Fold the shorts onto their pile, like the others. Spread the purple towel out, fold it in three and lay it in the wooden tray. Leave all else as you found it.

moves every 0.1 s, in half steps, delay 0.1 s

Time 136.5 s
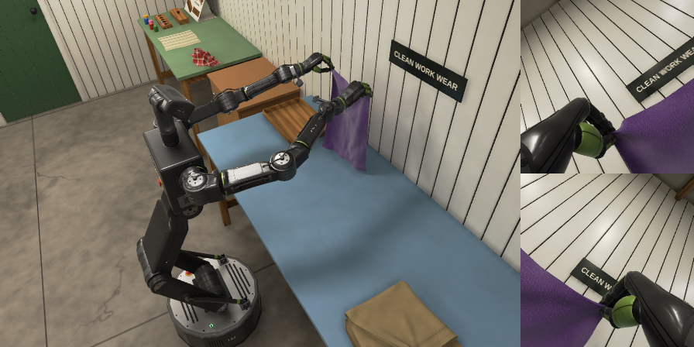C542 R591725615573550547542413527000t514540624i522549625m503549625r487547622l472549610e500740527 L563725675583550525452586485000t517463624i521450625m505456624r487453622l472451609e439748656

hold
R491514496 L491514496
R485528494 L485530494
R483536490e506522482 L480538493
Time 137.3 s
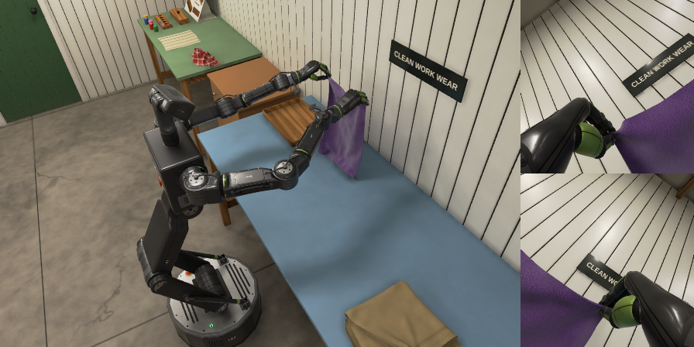C542 R585735613572551547543414528000t514540624i522549625m503549625r487547622l472549610e502747517 L557735672582551526451586485000t517463624i521450625m505456624r487453622l472451609e433761662

R446528475496500505500 L447526474498500506500
R445526474496500505500 L445526474498500506500
R443528473496500505500 L444530471498500506500e465530524
R447532474496498505500 L447534474498502506500
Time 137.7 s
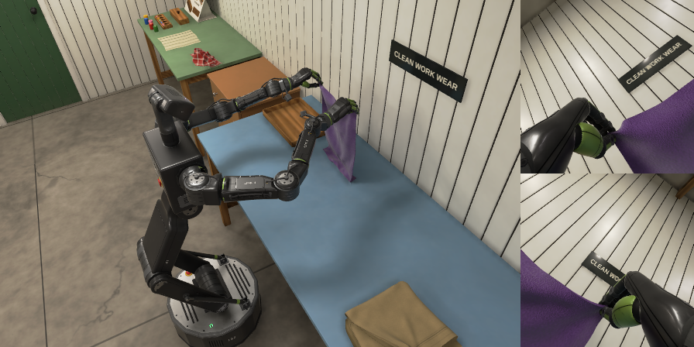C542 R574742608570555546546416530000t514540624i522549625m503549625r487547622l472549610e502751507 L546742667580555525448584484000t517463624i521450625m505456624r487453622l472451609e425770667

R451536476496498505500 L451536476
R454536479499498504500e495514466 L452536477498502503500
R454540479499498504500 L454540479498502506500
R454542479496498505500 L454540479498502506500
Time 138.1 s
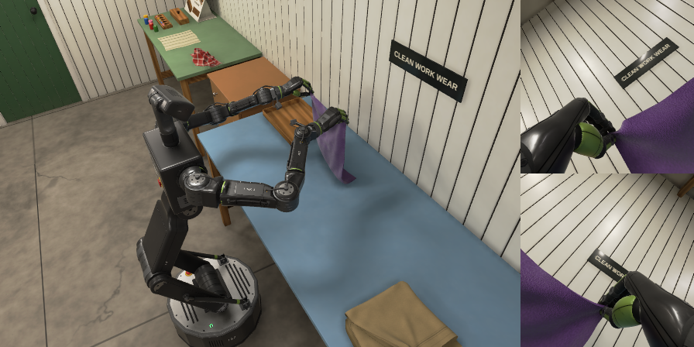C542 R564750603568557546548418531000t514540624i522549625m503549625r487547622l472549610e501755498 L536750662578558523445582484000t517463624i521450625m505456624r487453622l472451609e417776671

R455540480496498505500 L455542480499502504500
R457540481498498503500 L457542481499502504500
R459542482498498503500 L460542480499500504500
R461542482498498503500 L461540482499500504500
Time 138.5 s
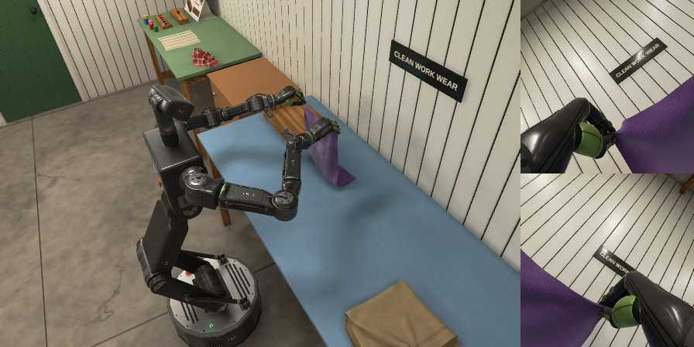C542 R554760598566560545550420534000t514540624i522549625m503549625r487547622l472549610e499759492 L526759658577560522442580484000t517463624i521450625m505456624r487453622l472451609e410783672

R463540483498498503500 L464540481499502504500e471516506
R467538484498500503500 L467538484499502504500
R471536486498500503500e495506484 L469536485498502503500
R472534487498498503500e495504486 L471534489498502503500
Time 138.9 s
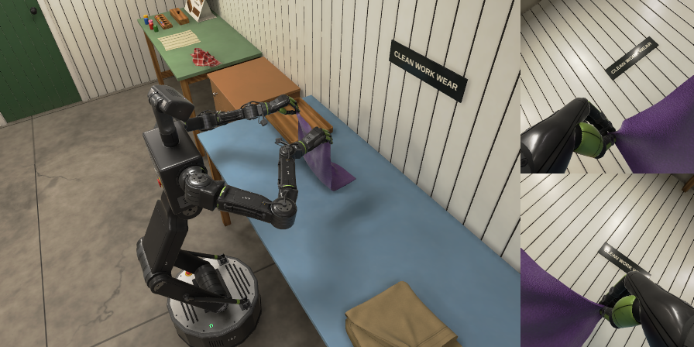C542 R547769595564563544552422535000t514540624i522549625m503549625r487547622l472549610e497763488 L519768654575563521439578484000t517462624i521450625m505456624r487453622l472451609e403787673

R475528489498498503500e494510488 L477528491
R485514494 L488516493500500503500
hold
R498498499
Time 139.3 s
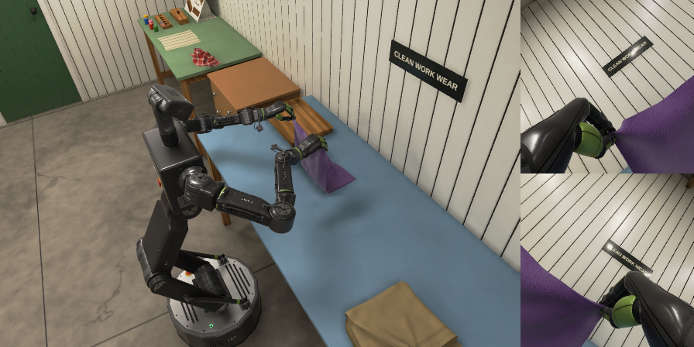C542 R543774593563564544553423537000t514540624i522549625m503549625r487547622l472549610e496764486 L515774653574564520438577484000t517462624i521450625m505456624r487453622l472451609e401789673

hold
hold
L496496499
hold
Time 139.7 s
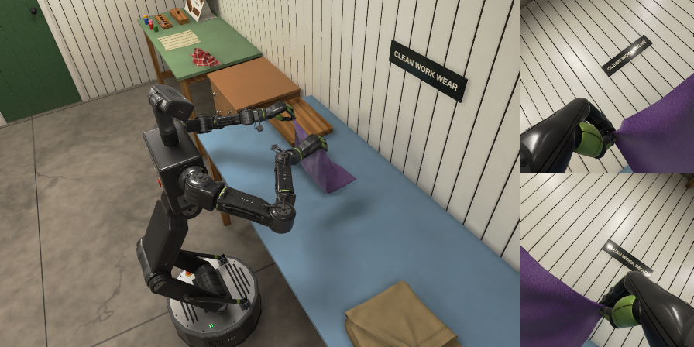C542 R543774593563564544553423537000t514540624i522549625m503549625r487547622l472549610e496764486 L516774653574564520438576484000t517462624i521450625m505456624r487453622l472451609e401789673

R497496500
hold
hold
hold
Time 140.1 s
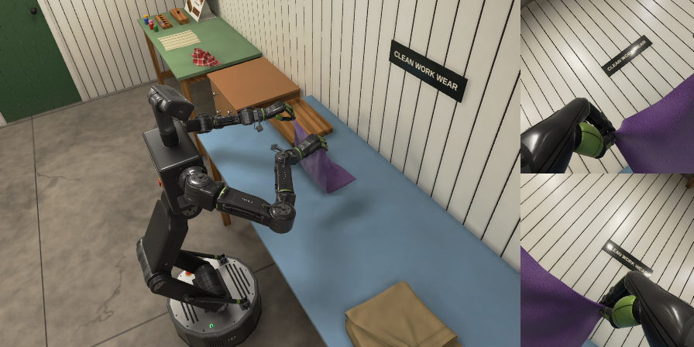C542 R543774593563564544553423537000t514540624i522549625m503549625r487547622l472549610e496764486 L515774653574564520438576484000t517462624i521450625m505456624r487453622l472451609e400789673

hold
hold
hold
hold
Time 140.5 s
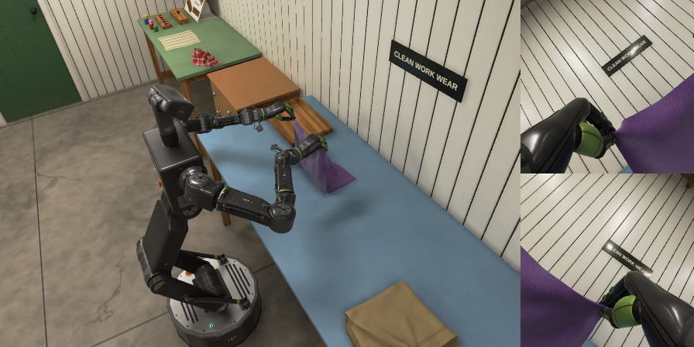C542 R543774593563564544553423537000t514540624i522549625m503549625r487547622l472549610e496764486 L515774653574564520438576484000t517462624i521450625m505456624r487453622l472451609e400789673

hold
hold
hold
hold
hold
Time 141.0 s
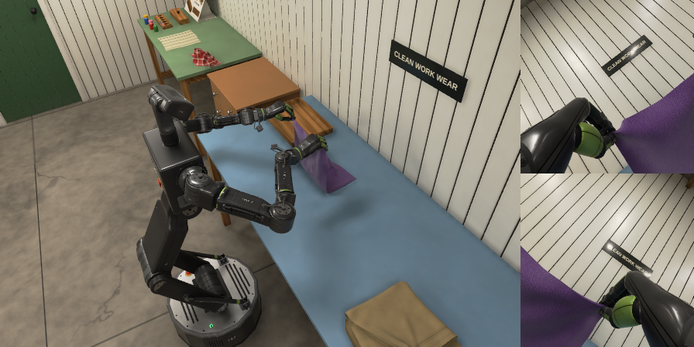C542 R543774593563564544553423537000t514540624i522549625m503549625r487547622l472549610e496764486 L515774653574564520438576484000t517462624i521450625m505456624r487453622l472451609e400789673

hold
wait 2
B494500500
B480500500
B466500500
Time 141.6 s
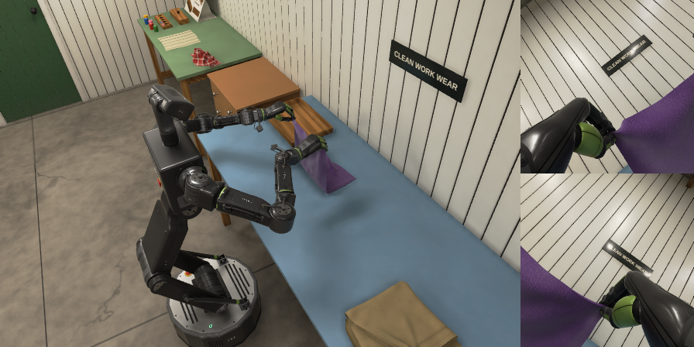C542 R542775593562565544553424537000t514540624i522549625m503549625r487547622l472549610e493764485 L514775652573565520437576483000t517462624i521450625m505456624r487453622l472451609e397789672

B460500500
B464500500
B479500500
hold
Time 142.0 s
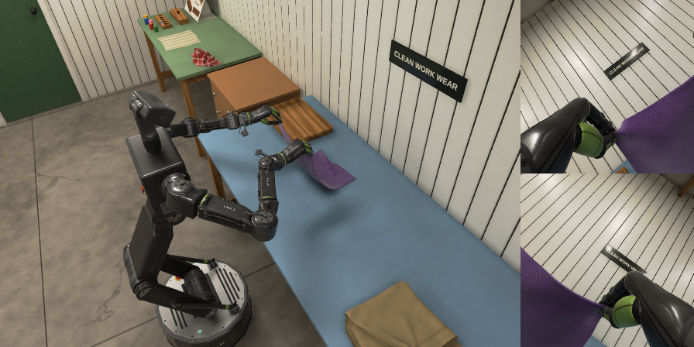C542 R524772584563563545552423536000t514540624i522549625m503549625r487547622l472549610e480764479 L497772643574563521439577484000t517462624i521450625m505456624r487453622l472451609e385789666

hold
hold
hold
hold
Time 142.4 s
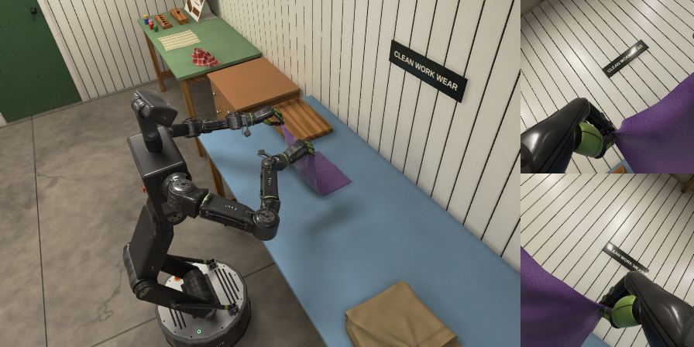C542 R530775587562565544553424537000t514540624i522549625m503549625r487547622l472549610e481764479 L502775646573565520437576483000t517462624i521450625m505456624r487453622l472451609e385789666

hold
hold
hold
hold
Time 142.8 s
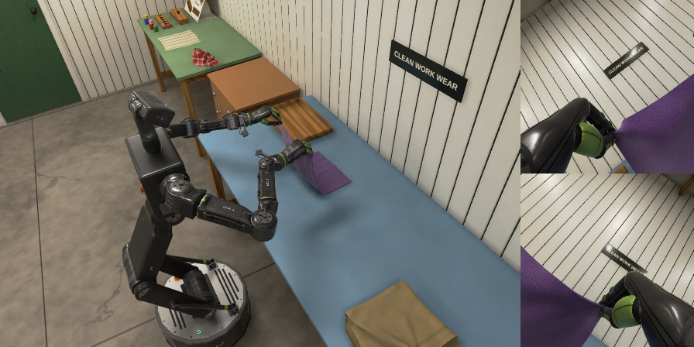C542 R527773586563564544553423537000t514540624i522549625m503549625r487547622l472549610e481764479 L500774645574564520438577484000t517462624i521450625m505456624r487453622l472451609e385789666

hold
hold
hold
R477512488498498503500 L475512489499502504500
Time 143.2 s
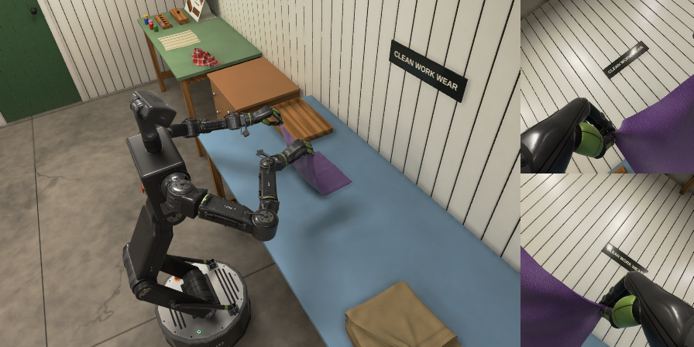C542 R528774586563564544553423537000t514540624i522549625m503549625r487547622l472549610e481764479 L500774645574564520438577484000t517462624i521450625m505456624r487453622l472451609e385789666

R457530481493498510500 L457530481497502510500
R443542476491496513500 L443542476497502515500
R438546472488496513500 L437548474494504518500
R435550470488496513500e489502475 L434552472494504518500
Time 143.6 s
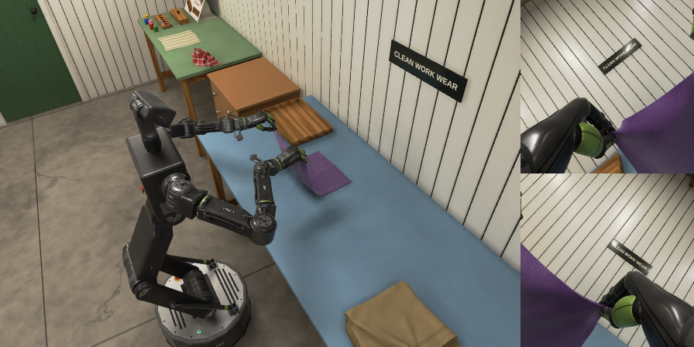C542 R517782581556572541558430543000t514541624i522549625m503549625r487547622l472549610e479765474 L489783640567572517430570483000t516462623i521450626m505458623r487453622l472451609e377791667

R431556469488496516500e488504476 L431554472496504519500
R432554470488496516500e488506479 L431552472496504519500
R437550471488496516500e489506482 L436550473494504518500
R445544474489496515500e491504486 L445546474495504516500
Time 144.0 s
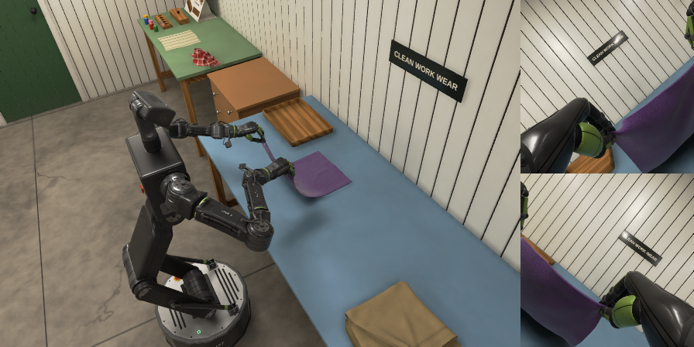C542 R503795574546581536564441550000t514541624i522550625m503549625r487547622l472549610e476767469 L474795634558581512421559483000t516462623i521449626m505460622r487453622l472451609e367791669

R454536479490496510500 L454536479497504515500
R471522489 L471520489
R488506496498500503500
R498498499
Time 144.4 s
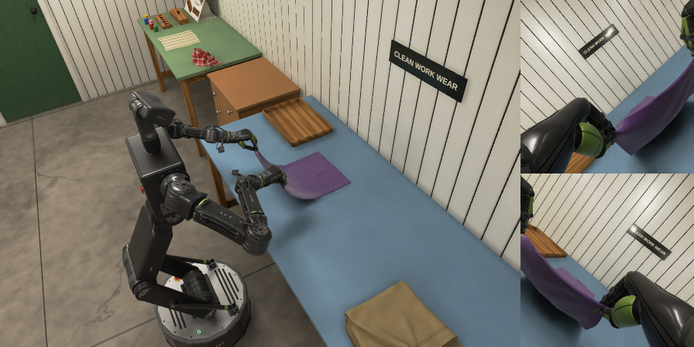C542 R496800572541585533566447553000t514541624i522550625m503549625r487547622l472549610e475768467 L468800631552585510417553484000t516461623i521449626m505460622r487453622l472451609e363791669

L500498500
hold
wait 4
R497500498 L497500498
R492510494500498500500 L489508495
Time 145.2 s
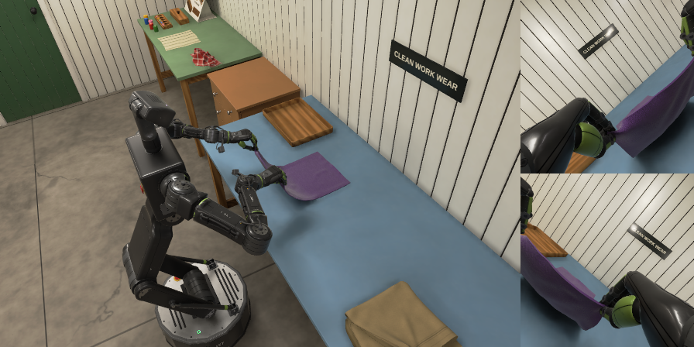C542 R496800572541585533566447553000t514541624i522550625m503549625r487547622l472549610e475768467 L468800632552585510417553484000t516461623i521449626m505460622r487453622l472451609e363791669

R484520491 L480520490499500502500
R477528488499498502500 L475528487500502503500e480502500
R474530488499496502500 L473532485
R475534487499496502500 L473536485
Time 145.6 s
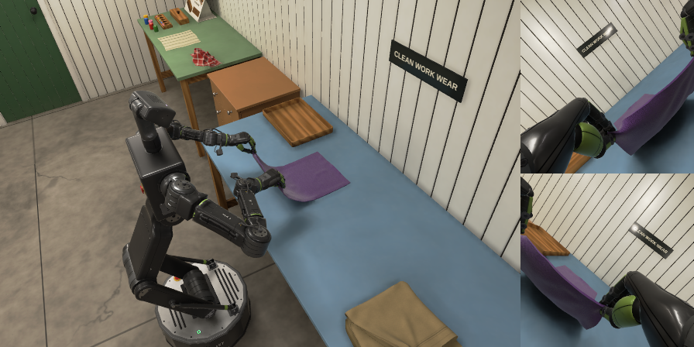C542 R493805570540585533566448555000t514541624i522550625m503549625r487547622l472549610e473770465 L464805629551585510416552484000t516461623i521449626m505460622r487453622l472451609e359792669

R475538487499496502500 L471540486499500502500
R475542487499496502500 L471542486499502502500
R475544487499496502500 L471542486500502503500
R475546487499496502500e489514492 L472544487
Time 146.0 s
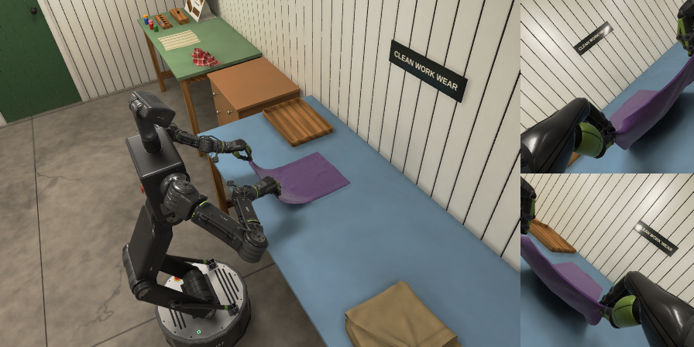C542 R488814567538586534564449557000t514541624i522550625m503549625r487547622l472549610e470774462 L459814627551586509416552485000t516461623i521449626m505460621r487453622l472451609e353795667

R475548487499496502500e489514495 L473548485499502502500
R478548489e490518497 L475550487
R478550489499498502500 L475550487500500503500
R480550490 L477550488499500504500
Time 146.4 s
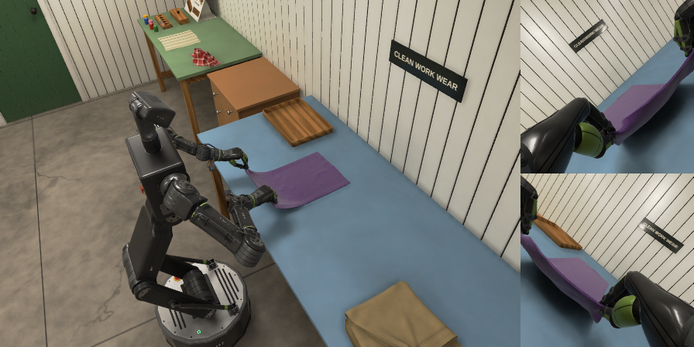C542 R483825565537587534564450559000t514541624i522550625m503549625r487547622l472549610e467778461 L453825624550586509415550485000t516461623i521449626m505460621r487453622l472451609e347798664

R482548491499500502500 L478548489
R482548491498500503500 L480548490e484508488
R483546493 L482546491500500503500
R486544492 L483544493
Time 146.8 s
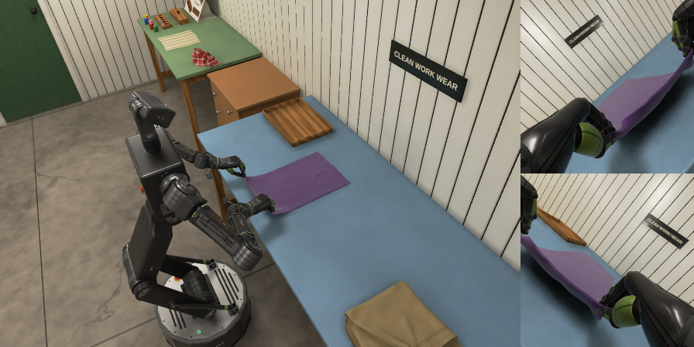C542 R479835563535588533564452560000t514541624i522550626m503549625r487547622l472549610e465783462 L449836622548587508414549485000t516461623i521449626m505460621r487453622l472451609e343800661

R488540493497500500500 L486542492499500502500
R489536495 L488536493499500502500
R492530497e498510506 L491530496
R494518498e504502505 L494518498
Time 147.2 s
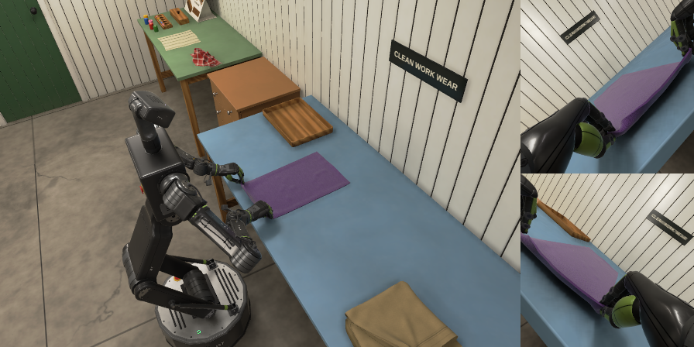C542 R477844561535588532564453560000t514541624i522550626m503549625r487547622l472549610e463786463 L447844621547588508413547484000t516461623i521449626m505460621r487453622l472451609e341802658

Re502500501
hold
hold
hold
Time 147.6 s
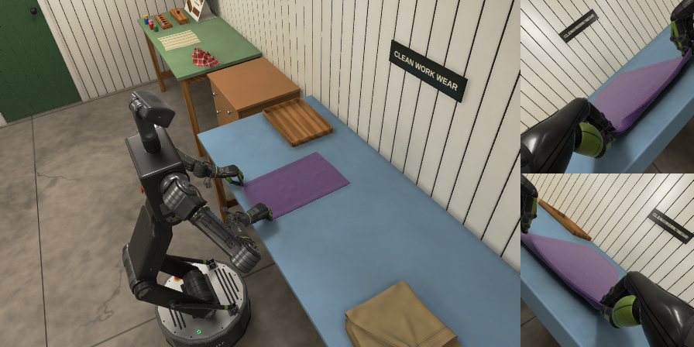C542 R477846561535588532564453560000t514541624i522550626m503549625r487547622l472549610e463786463 L446846620546588508413547484000t516461623i521449626m505460621r487453622l472451609e340803658

hold
hold
L500498500
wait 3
R500498500498500503500t504526487i498485493m501494496r500502500l500503500 L498496499500500503500t502477489i498516493m500499500r500497500l500498500
R500498500496500505500t502507496i499502500m501507500r499510501l498511501 L500496500500500507500t500494497i500499499m499488503r499486502l498489501
R500496500495500506500t502484500i501517501m500519500r499521501l499524501 L500496500498500509500t499514500i499482500m499472504r499477501l499477501
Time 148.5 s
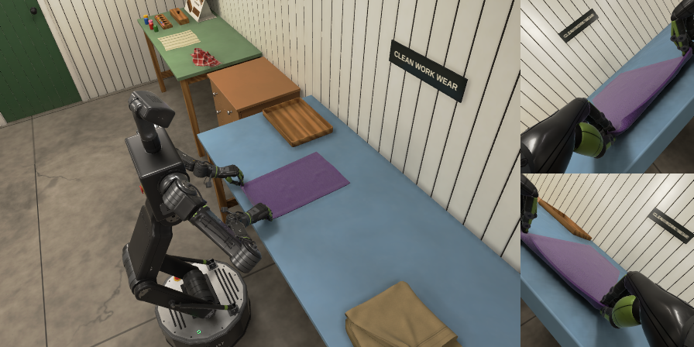C542 R477846561533589531565455561000t513542624i519551626m503550625r487548622l472551610e464786463 L446846620545589508412546485000t516461623i523449626m505459621r487451622l472450609e341802658

R500496500492500507500t503476501i502524500m501521501r500522500l500521500 L500496500498500509500t499522502i498478500m500470505r500479500l501476500
R500496500492500507500t502475502i501522499m501515500r501514499l502516499 L500496500498500509500t500524502i498483499m499478501r501488499
R500496500492502507500t500488501i500512499m501510500r501508499 L500496503497500510500t500512501i499486498m499481499r501491499l502492499
R500496500492502507500t500497500i500503500r500506499l501505499 L500496503497500510500i499491498m499485499
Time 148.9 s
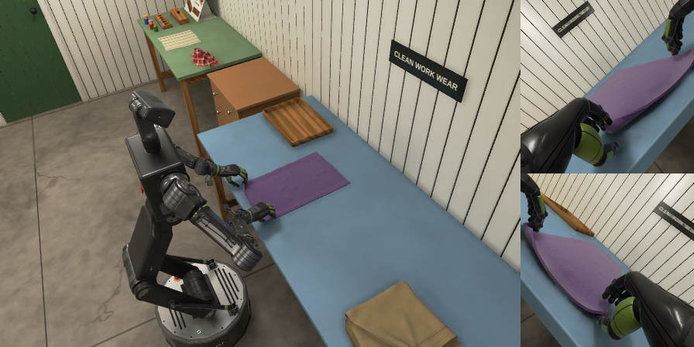C542 R477846561529592526567461563041t515518625i521575626m504572626r487571622l472575610e465784464 L447845620539592507410539484039t515481624i521425626m504429625r487428622l472424610e344801660

R499496502494500508500 L500496500497500510500i499494498m500489499
R499496502494500508500 L500496500497500510500t500499500i499498499m500495500
R500496500492500507500 L500496497498500509500i500501500m500499500
R500496500492500507500 L498496499498500509500i501503501m500503501
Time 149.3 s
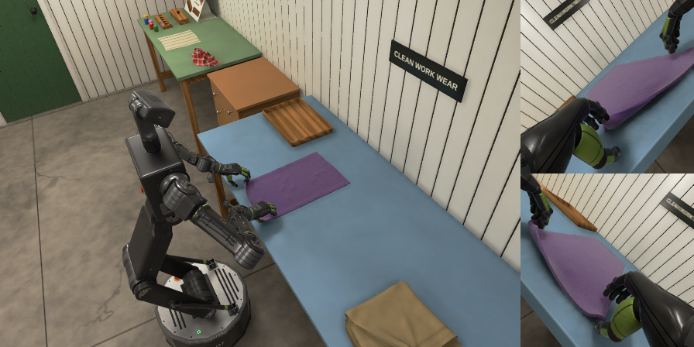C542 R477845561524595521570468564044t515517624i521576626m504576626r487576621l472579609e467783465 L447845621531595505407532484052t515483624i520418624m504415624r487423622l473422610e347800661

R499496502495500506500 L500496500500500507500i501505502m500507501
R497496500498502503500 Li501505501m500507501
hold
R498498499
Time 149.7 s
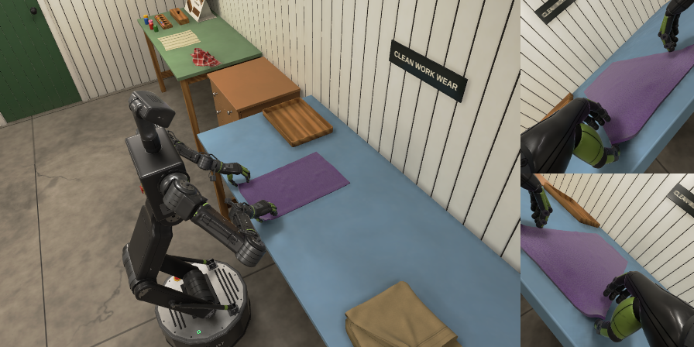C542 R477845561520596518572473564044t515517624i521576626m504576626r487576621l472579609e468782466 L447845621527596505405528484045t515483624i521423625m504422625r487423622l473422610e349800662

hold
L498498499
hold
hold
R500500500
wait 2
